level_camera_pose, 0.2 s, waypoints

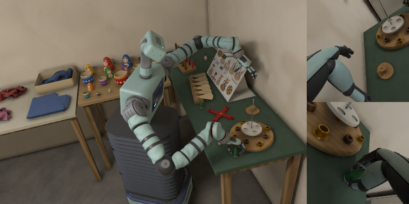R 255 1068 995, 6 100 -3, 100 -6 -4, 24, tips 13 21 104, 18 57 105, 4 59 105. L 403 873 1403, 0 100 0, -62 0 78, 81, tips 13 26 94, 18 -104 94, 3 -104 96. Base. Camera 1897, -9 57 82, 99 16 0
R564767499506600497600494496024t500500500i500500500m500500500 L601718601500600500438500578081t500500500i500500500m500500500 B500500500

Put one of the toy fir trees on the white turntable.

R564767499506600497600494496016t500504500i500496500m500496500 Lm500500499
